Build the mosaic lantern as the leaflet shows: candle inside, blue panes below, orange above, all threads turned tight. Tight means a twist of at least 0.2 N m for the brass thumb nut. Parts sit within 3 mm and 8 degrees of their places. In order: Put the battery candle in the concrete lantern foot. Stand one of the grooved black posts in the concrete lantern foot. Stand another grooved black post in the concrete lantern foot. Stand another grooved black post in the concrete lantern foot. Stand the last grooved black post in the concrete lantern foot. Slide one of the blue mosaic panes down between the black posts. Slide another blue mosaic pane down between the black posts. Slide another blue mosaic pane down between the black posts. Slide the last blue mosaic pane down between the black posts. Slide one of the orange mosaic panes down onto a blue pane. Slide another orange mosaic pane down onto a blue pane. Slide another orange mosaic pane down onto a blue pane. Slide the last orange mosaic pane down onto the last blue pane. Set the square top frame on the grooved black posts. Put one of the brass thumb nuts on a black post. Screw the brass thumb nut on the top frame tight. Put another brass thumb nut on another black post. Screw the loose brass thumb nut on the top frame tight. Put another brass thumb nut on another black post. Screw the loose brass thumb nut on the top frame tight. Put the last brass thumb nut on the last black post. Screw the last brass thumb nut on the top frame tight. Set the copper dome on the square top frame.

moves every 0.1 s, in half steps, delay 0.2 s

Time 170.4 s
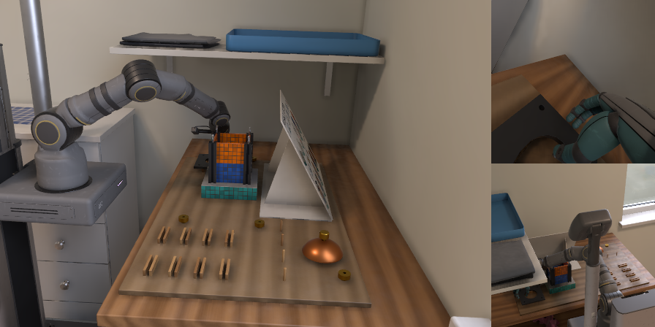C520 R480630621500600509504491600034t513516605i520563605m505563605e436552536

Rt500504500i500501500m501500500
Rt500505499i500498500m500497499
Rt501515496i499493498m500493497
Rt502524492i498487497m499487495
Rt502525491i498487496m499487495
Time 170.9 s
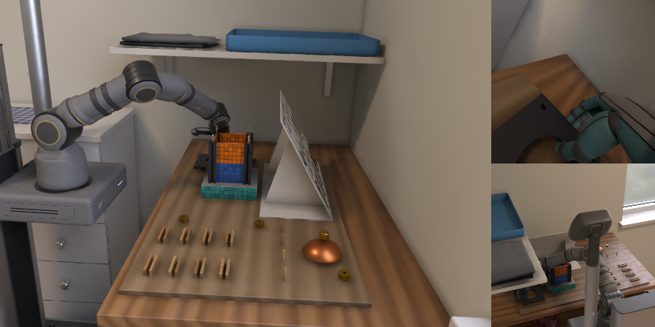C520 R480630620501600509504491600027t513520605i520560605m506559605e436553536

Rt503526491i498486496m499486495
Ri499486496
hold
hold
hold
R499496499
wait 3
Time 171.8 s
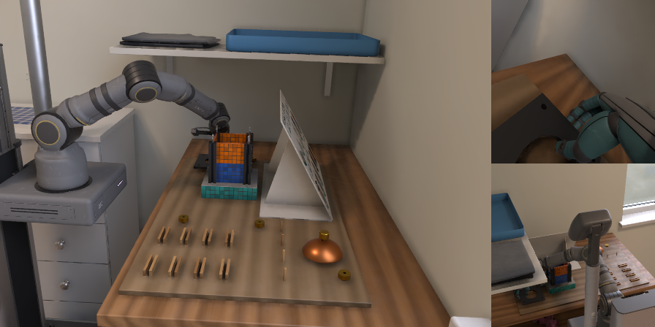C520 R480630620501600509504491600025t513521604i520558605m505558605e436552536

R501470499
R501440499
R501406496
R500384492
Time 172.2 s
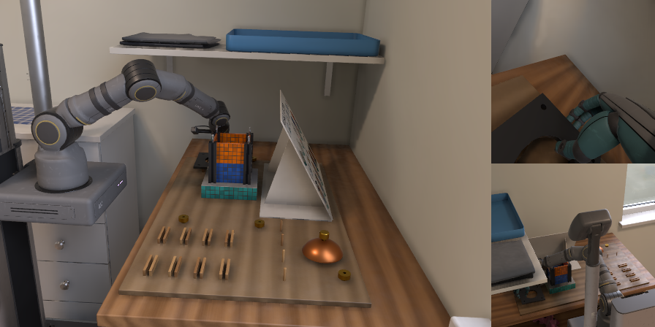C520 R480627621501600509504491600024t513521605i520558605m505557605e435552536

R504370484t501527490m500488496
R506368477497500500500
R508372466496500501500
R513378453494500500500
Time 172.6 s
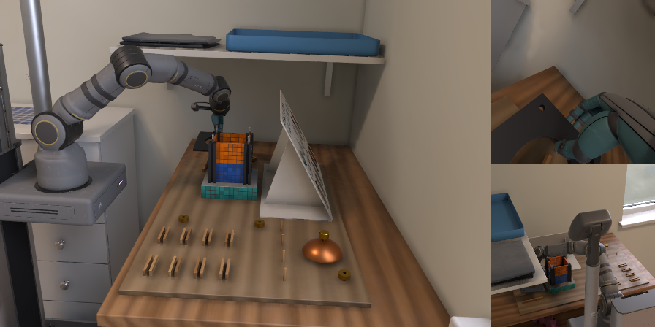C520 R481606619501600509504491599025t513520605i520557605m505557605e429543535

R520396429493500501500
R527418408492500500500
R534454390490500501500
R537486381489500500500e499504462
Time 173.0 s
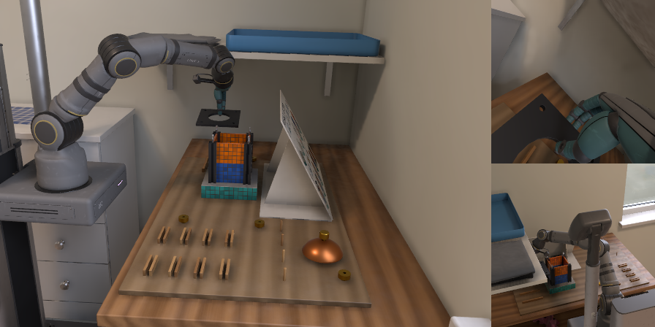C520 R483585609501600506504494600025t513520605i520557605m505557605e423537533

R538510374487500501500
R537518378487500501500
R530516397490498501500
R523512421492498500500
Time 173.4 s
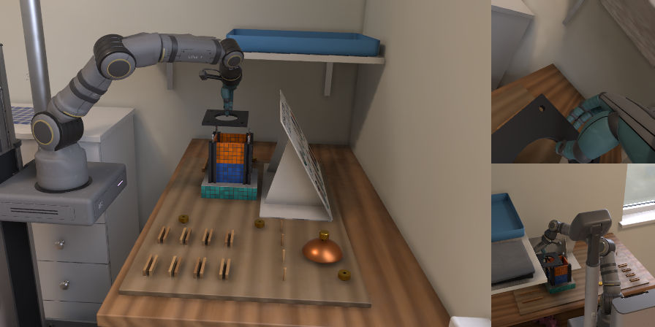C520 R490583587500600499504501600025t513520605i520557605m505557605e422536526

R513506453
hold
R500498497
hold
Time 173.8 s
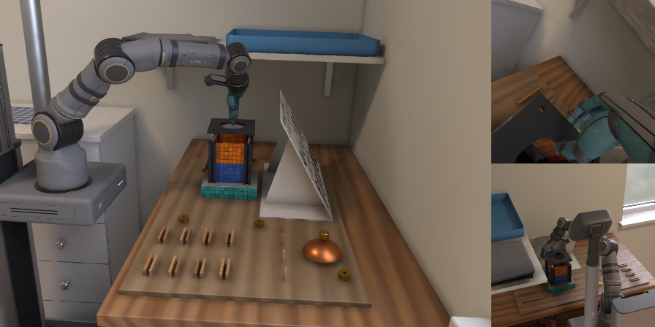C520 R494585574501600495504505600025t512520605i520557605m505557605e423538522

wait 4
R499498499
hold
hold
R499498501492502500500
R500498503486502500500t503527490i498488497
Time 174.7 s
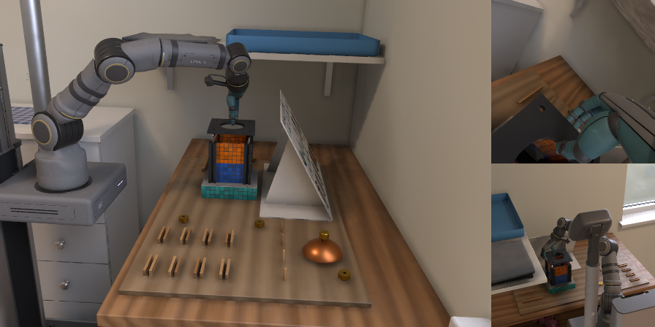C520 R494585574500600495504505600025t512520605i520557605m505557605e423538522

R501498504483502500500
R503498503486502500500
R501498501489502500500
hold
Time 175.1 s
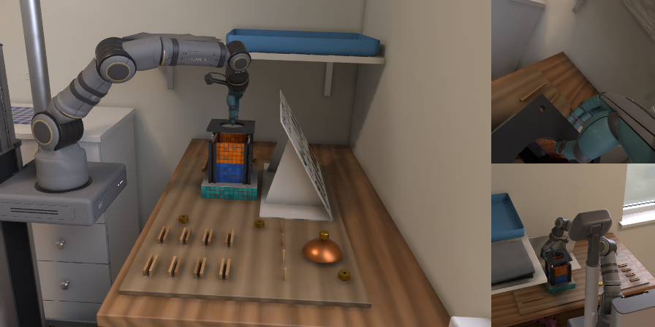C520 R494585574500599488505512599025t513521605i520557605m505557605e423538524

hold
hold
R500506497501498501500
R500512497501496504500
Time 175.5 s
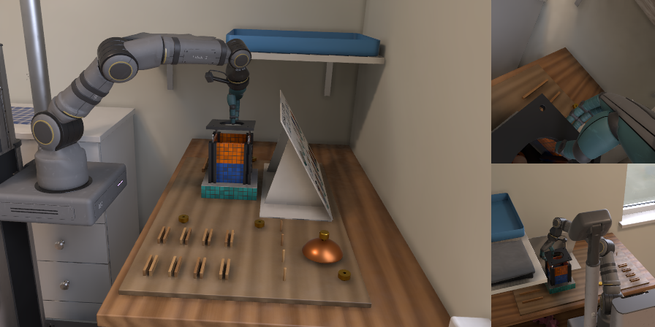C520 R494586574500599484505516599025t513521605i519558605m505557605e424538526

R500514497
R500510500
R499506501
R499504501
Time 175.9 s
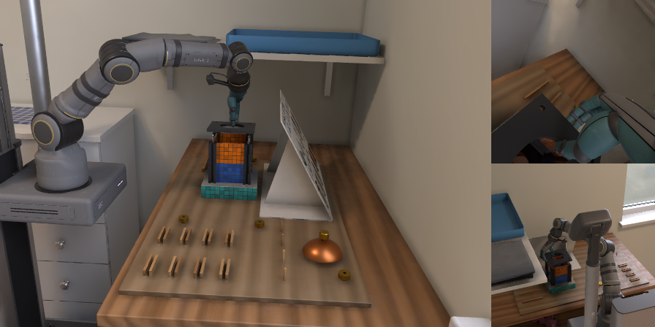C520 R495588574499599485503515599025t513521605i519558605m505558605e425539526

hold
R500500500
hold
hold
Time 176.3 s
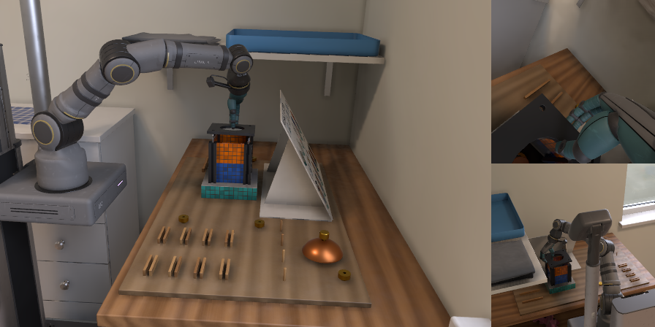C520 R494589574498599485503515599025t513521605i519558605m505557605e425539526

hold
R499498499504500499500
R497500497508500497500
R499502496511500497500
R500504494510500499500
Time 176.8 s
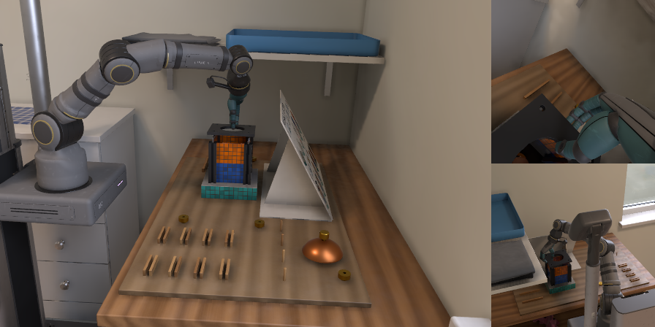C520 R495589574499599486504514599025t513520605i519557605m505557605e425539525

R500512494507500501500
R500516497503500500500
R499516499
R500510500
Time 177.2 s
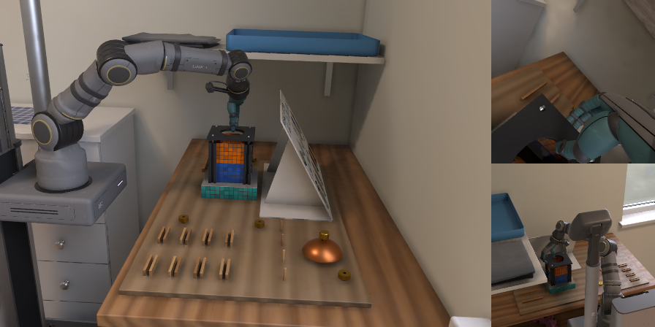C520 R494591574499600493504507600025t513521605i519557605m505557605e424539523

hold
R499500499
hold
hold
hold
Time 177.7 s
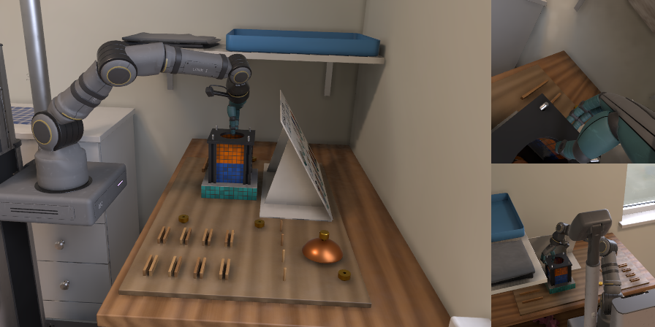C520 R495593574500600493504507600025t513521605i519557605m505557605e424540522

R501500499500500500500t502521493i499491497m499491497
Rt500507498i500497499m500497499
Rt500499500i500501500m500501500
R499498499t500499500i500501500
Rt500499500i500502500m500502500
Rt500499500i500502500m500502500
Rt500494500i500506500m500506500
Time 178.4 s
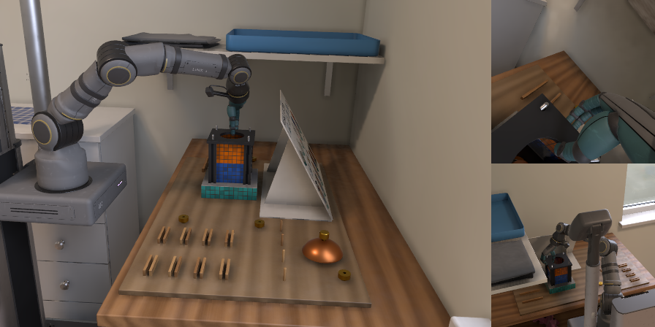C520 R494593574500600493504507600029t513518605i520559605m505559605e424540522

Rt500492499i500508500m500507500
Rt500494500i500505500
Rt500498500
hold
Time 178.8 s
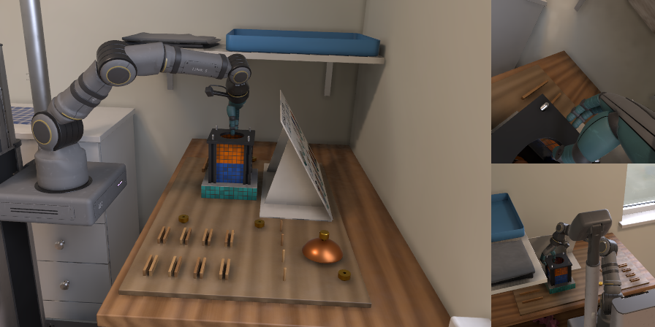C520 R494593574500600493504507600041t513512604i520566605m505565605e424540522

Rt500501500
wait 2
R500482500
R500462500
R500448500
R499448499
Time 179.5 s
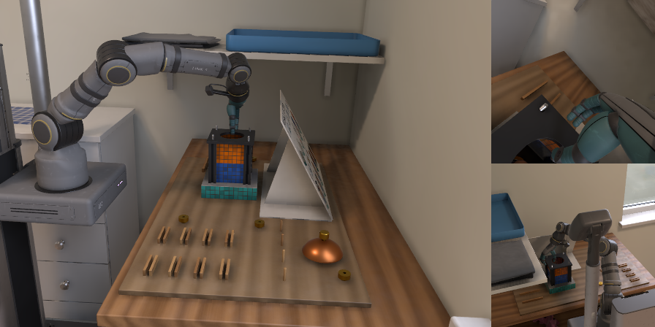C520 R494591574500600492504508600042t513512605i520566605m505567605e424540522

R500464497
hold
hold
hold
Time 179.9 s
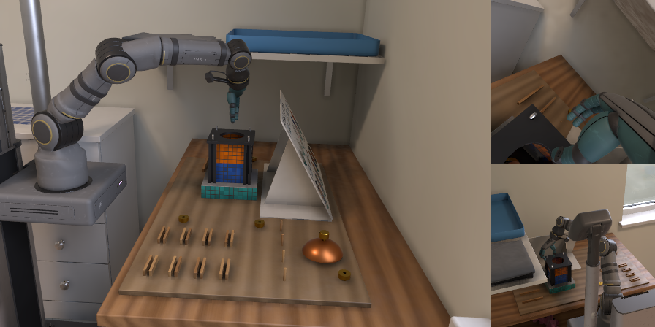C520 R494583574500600492504508600042t513512605i520566605m505567605e423538524

hold
R500498500
B502497500
B507487500
R501500496 B514474500
B521461499
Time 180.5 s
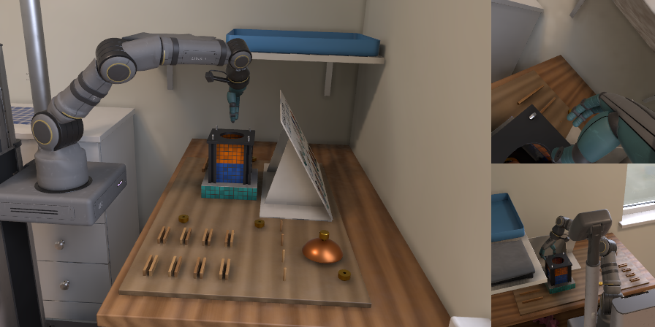C520 R494583574500600492504508600042t513512605i520566605m505567605e424538523

B526453499
B529449499
B528449500
B525454500
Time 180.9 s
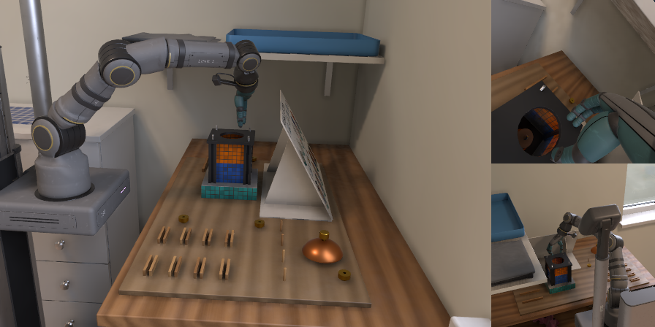C520 R501583558500600492504508600042t513512605i520566605m505567605e430538508

B521463499
B514475499
B506488500
hold
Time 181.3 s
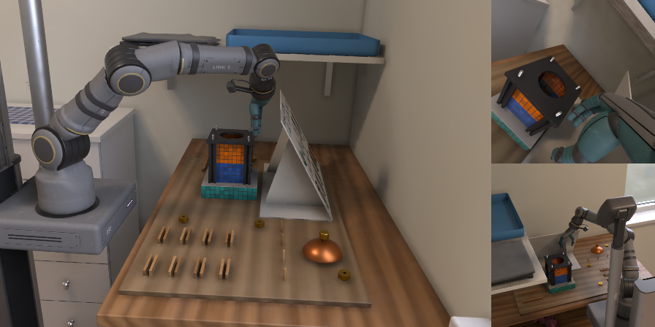C520 R511583537500600493504507600042t513512605i520566605m505567605e440538488

hold
hold
hold
R501472496500502500500
